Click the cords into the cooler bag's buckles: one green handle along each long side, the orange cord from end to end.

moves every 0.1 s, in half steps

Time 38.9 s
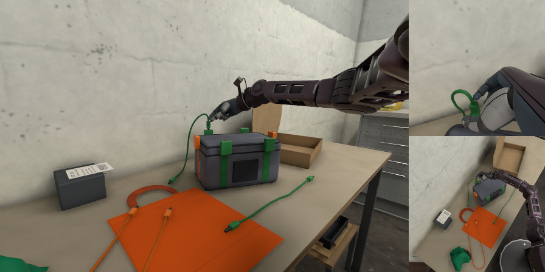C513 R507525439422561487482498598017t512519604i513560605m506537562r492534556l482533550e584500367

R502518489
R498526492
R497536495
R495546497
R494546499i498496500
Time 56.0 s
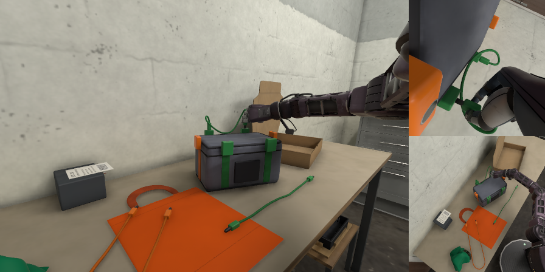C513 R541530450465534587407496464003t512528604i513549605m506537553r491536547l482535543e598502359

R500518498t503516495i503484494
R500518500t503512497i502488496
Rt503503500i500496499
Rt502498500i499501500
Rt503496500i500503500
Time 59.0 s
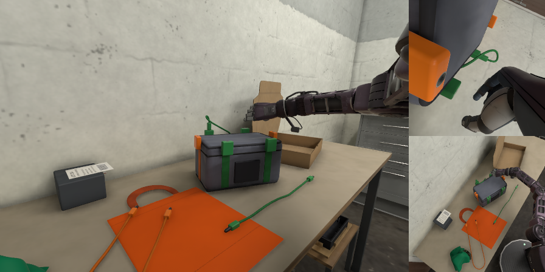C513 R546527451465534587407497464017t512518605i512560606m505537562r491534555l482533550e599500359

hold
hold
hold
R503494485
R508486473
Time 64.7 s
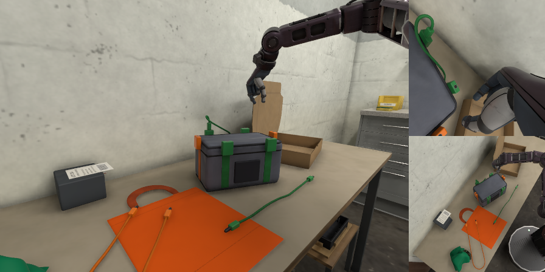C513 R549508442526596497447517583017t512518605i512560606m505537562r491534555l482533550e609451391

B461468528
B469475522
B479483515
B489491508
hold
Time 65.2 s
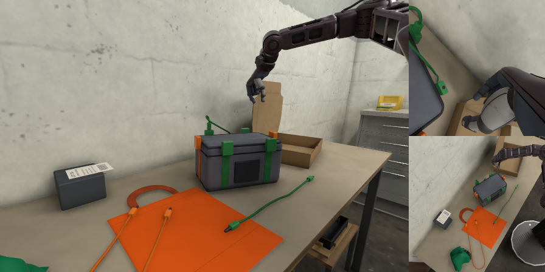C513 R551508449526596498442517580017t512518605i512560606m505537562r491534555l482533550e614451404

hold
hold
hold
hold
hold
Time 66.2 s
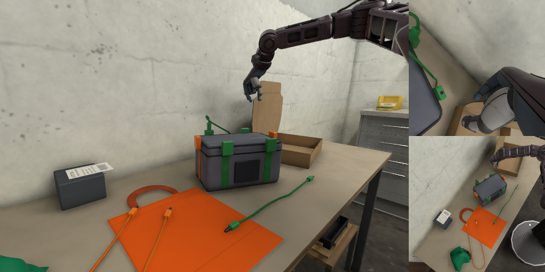C513 R547507451527596498443517580017t512518605i512560606m505537562r491534555l482533550e611452405

R422500546
R418530547
R431560540
R451584530
R471594519
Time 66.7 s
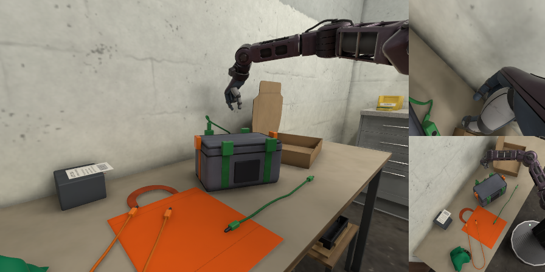C513 R532517460527596497443518580017t512518605i512560606m505537562r491534555l482533550e593464410

R487578507
R494556501
R498526498
hold
hold
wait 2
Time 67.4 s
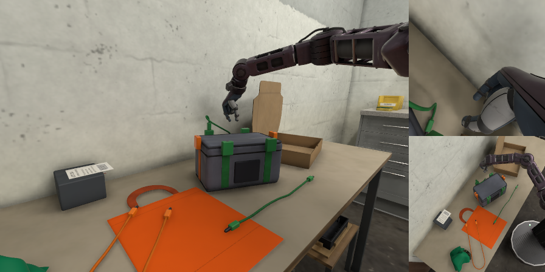C513 R530529462527596498443517580017t512518605i512560606m505537562r491534555l482533550e590468411

hold
R502500498
hold
hold
R501498496
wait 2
R495510497498490498500
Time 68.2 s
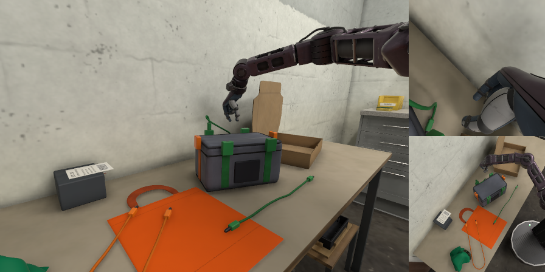C513 R530529462527596498442517580017t512518605i512560606m505537562r491534555l482533550e590468411

R489524496493478495500
R484540493487468495500
R480548494485462495500
R480552492485458495500
R480552492484458493500
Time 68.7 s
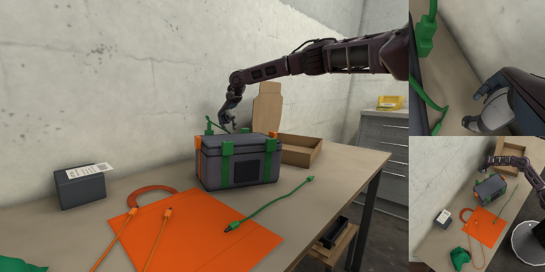C513 R526539461532595496423528557017t512518605i512560606m505537562r491534555l482533550e585476411

R482552492487460495500
R488552491487466495500
R500552492491478498500
R511552493496490499500
R520550496
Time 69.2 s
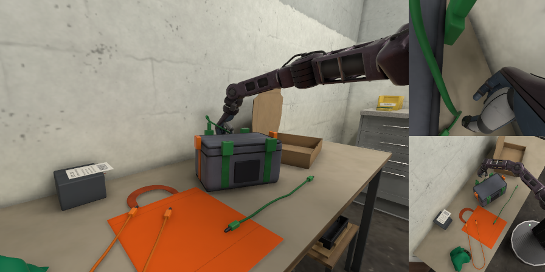C513 R525552460535593495414534538017t512518605i512560606m505537562r491534555l482533550e577485410

R521548495
R520542496
R513534495t500507500i500494500
R507520494
R503506495t500507500i500494500
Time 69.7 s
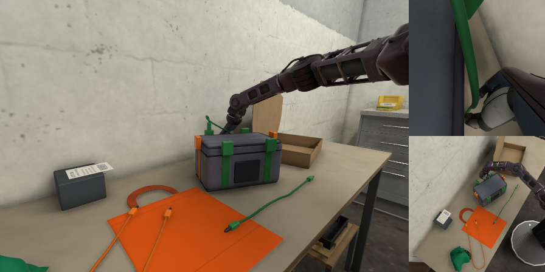C513 R528561459535593495414534539010t512524605i513555606m505537562r491534555l482533550e578487410

Rt501506500i501494500
Rt501506500i501494500
Rt501506500i501494500
Rt500506500i501494500
Rt500506499i501494499
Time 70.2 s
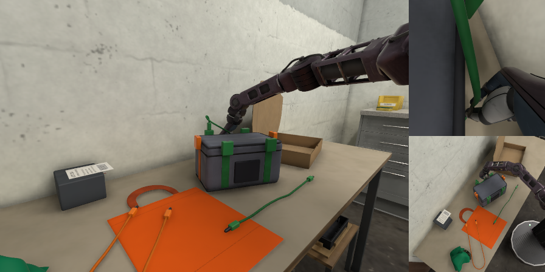C513 R529561459535593495414534539000t513531605i514549606m505537562r491534555l482533550e578487410

Rt500507500i501492499
Rt500507499i501492498
Rt500508499
Rt500508498
Rt501513496i502486496m500500498r500500499l500500499
Rt501520493i503479492m500500497r500500497l501500498
Rt501521492i503477491
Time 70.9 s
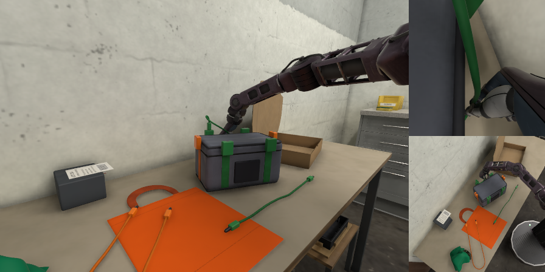C513 R529561459535593495414534539000t513533606i514548607m505537561r491534554l482533549e578487410

Rt501522492i503478491m500500497l501501498
Rm500500497r500500498l501500498
Rr500500498
Rm500500497r500500498l500500498
Rr500500498l500500498
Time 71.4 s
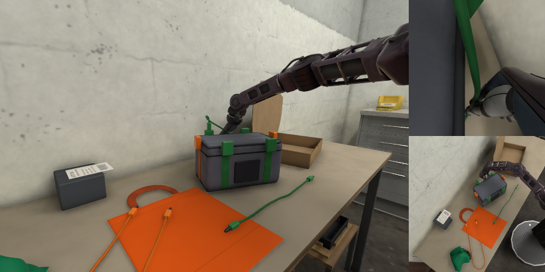C513 R529561459535593495414534539000t513534606i514548607m505537557r492534551l483533547e578487410

R502498498500496500500t501518494i503480493
R502498498498490502500t500505498i501492497m500500502r500500501l500500501
R501498496497484505500t500490499i500506499m500500505r500499503
R501498496495480507500t500485499i500512499m500499506r500500505l500501503
R501498496496476509500t499485498i499514498m500500505r500500504l500500503
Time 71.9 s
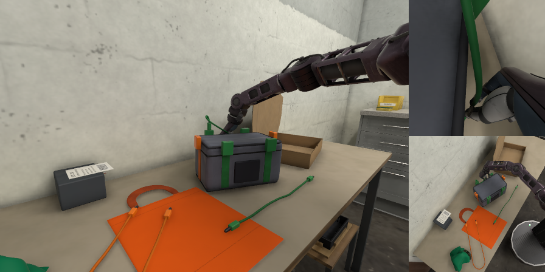C513 R529561459533594497410533530004t513528605i513551606m505537560r492533553l482533547e578487410

R503498495496476509500t499490498m500500502l500500502
R503498495496476509500t500496499i499503499m500500501
R503496495496476509500t501500500l500500501
R501498496496476509500t500501501i500499501
R501498496495480507500
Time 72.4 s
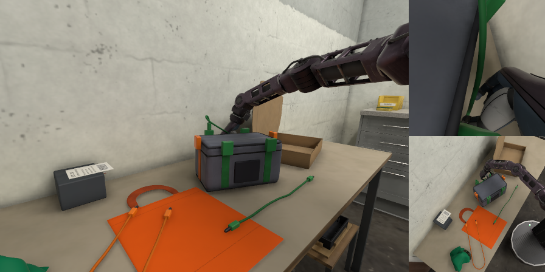C513 R529560459526597499404526510017t513519604i512560605m505536562r492534555l482533550e578488410

R501498496497486505500
hold
hold
hold
hold
R501500496
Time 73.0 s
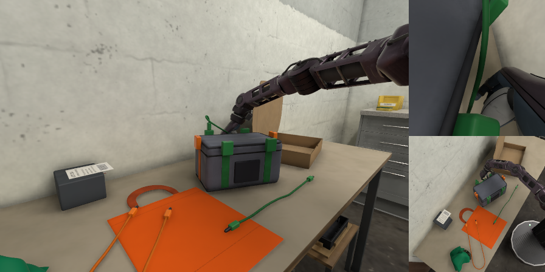C513 R529560459524597500403524503016t512519605i513560606m505536562r492534555l482533550e577489410

R503500495
hold
hold
hold
R499498494
R498498492t500506500i500494500
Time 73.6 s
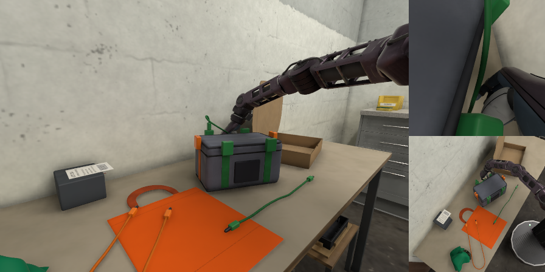C513 R529561458524597500403524503016t512519605i513560606m505536562r492534555l482533550e577489410

hold
Rt500506500i500493500
Rt500506500i500493500
Rt500506500i501493500
Rt500506500i501493500
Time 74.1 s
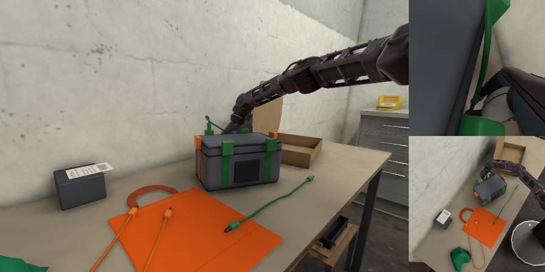C513 R529560458524597500403524504002t513529605i513549606m505536562r492534555l482533550e578488410

Rt500506499i501493499
Rt500506499i501493499
Rt500507499i501493498
hold
Rt500505499i501495499
Rt500509497i501490497m500500499r500500499l501500499
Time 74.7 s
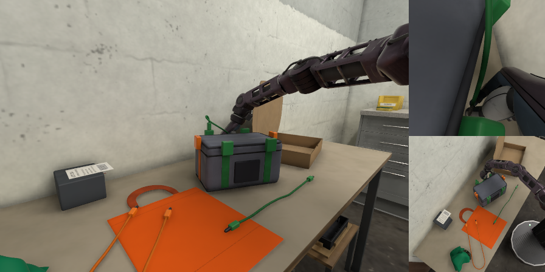C513 R529561458524597500403524504000t513531605i514547606m505536562r492534555l482533550e578488410

Rt501513495i503485495m500500497r500500497l501500498
Rt501516494i503484494
Rm500500497l501500498
Ri500485494m500500497r500500498l500500498
Rr500500498
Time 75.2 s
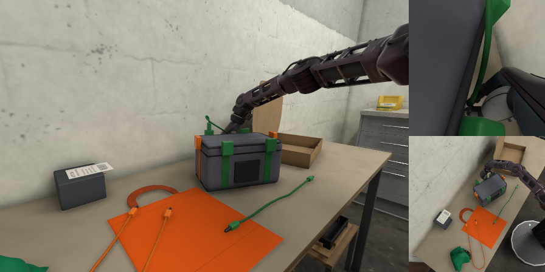C513 R529561458524597500403524504000t515531605i518544606m505536558r492534552l483533547e578488410

Rm500500497r500500498l500500498
Rr500500498
Rm500500497r500500498l500501498
Rr500500498
R499492496m500501498r500501498l500501498
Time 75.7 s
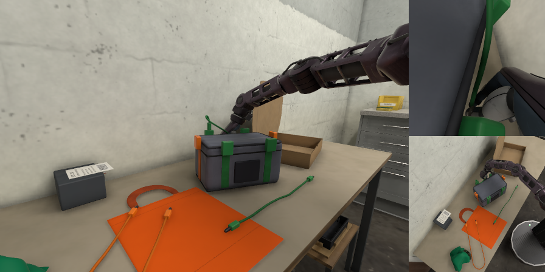C513 R529561458524597500403524504000t512531605i514544606m505536554r492534549l482534544e578488410

R499482496
R497462497500500502500m500501499l500501499
R496444499r500501499
R494428499501500504500
R494422499499500506500
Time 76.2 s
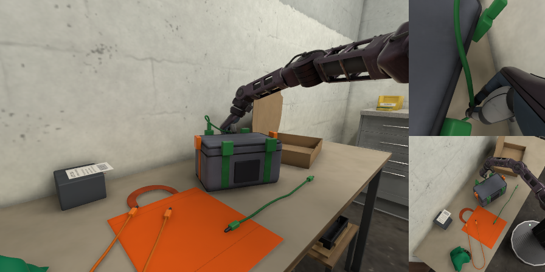C513 R528551458523597500403523504000t512531605i514544606m505538553r492535547l482535543e580482411

R498416498500502510500r499501499
R501414496501502512500
R503410495504502516500
R505408495502502518500
R505410495502502518500
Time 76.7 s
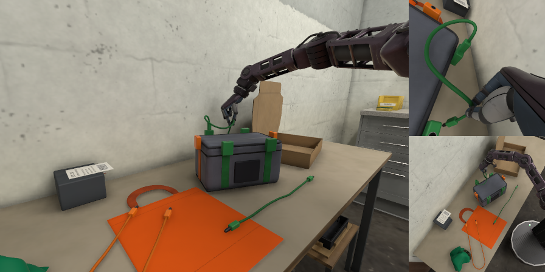C513 R527530458512599501401512505000t512531605i514544606m505538553r491536547l482535543e589469411

R505412497502502518500e542474497
R505428497502502516500
R505446497501502512500
R501468496
R499486496500500502500
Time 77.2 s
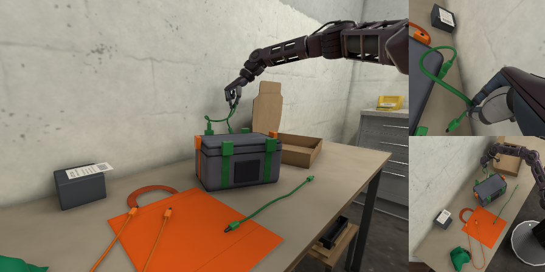C513 R528515458501600502400501507000t512531605i514544606m505538553r491536547l482535543e597464410

hold
hold
hold
hold
hold
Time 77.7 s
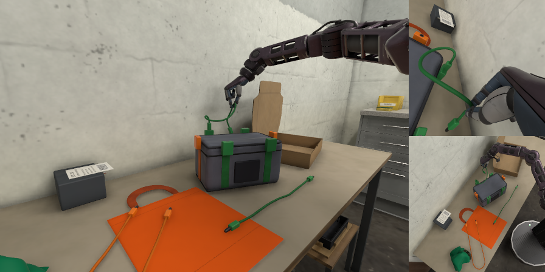C513 R528514458501600502400501507000t512531605i514544606m505538553r491536547l482535543e597464410

R497500497
hold
hold
hold
hold
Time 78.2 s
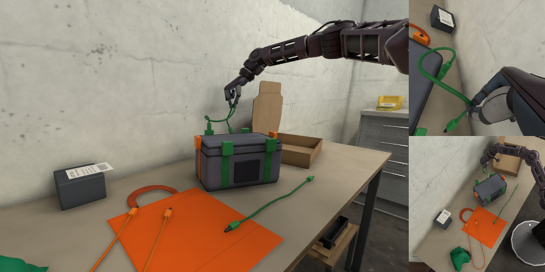C513 R528515458501600502400501507000t512531605i514544606m505538553r491536547l482535543e597464410

hold
hold
hold
hold
hold
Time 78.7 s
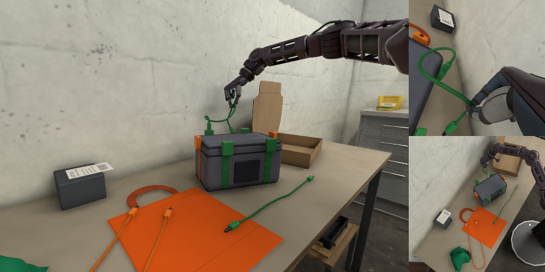C513 R528515458501600502400501507000t512531605i514544606m505538553r491536547l482535543e597464410

hold
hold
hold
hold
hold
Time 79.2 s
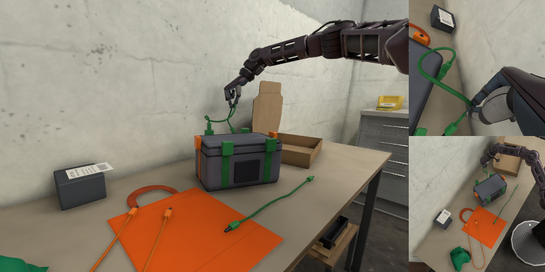C513 R528515458501600502400501507000t512531605i514544606m505538553r491536547l482535543e597464410

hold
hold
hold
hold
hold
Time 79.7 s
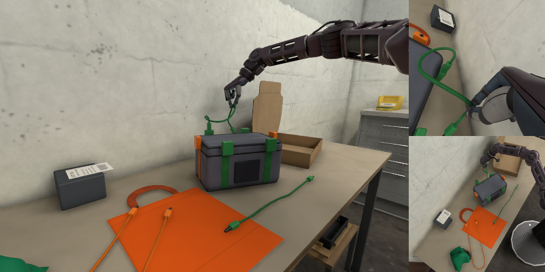C513 R528515458501600502400501507000t512531605i514544606m505538553r491536547l482535543e597464410

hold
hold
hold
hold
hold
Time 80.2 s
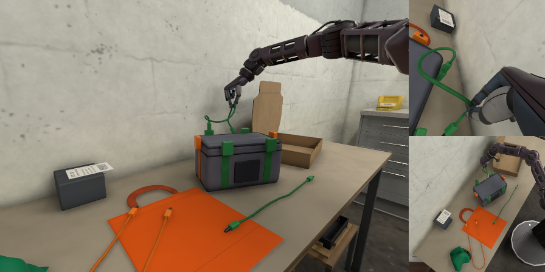C513 R528515458501600502400501507000t512531605i514544606m505538553r491536547l482535543e597464410

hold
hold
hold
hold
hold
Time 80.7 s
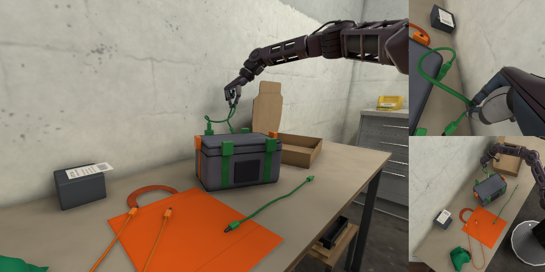C513 R528515458501600502400501507000t512531605i514544606m505538553r491536547l482535543e597464410

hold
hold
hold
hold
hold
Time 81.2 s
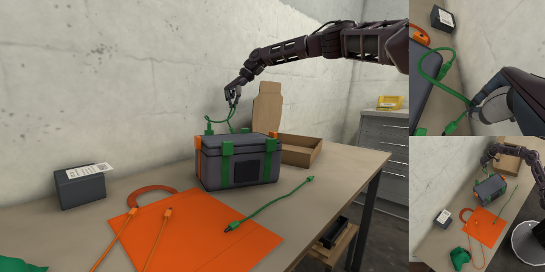C513 R528515458501600502400501507000t512531605i514544606m505538553r491536547l482535543e597464410

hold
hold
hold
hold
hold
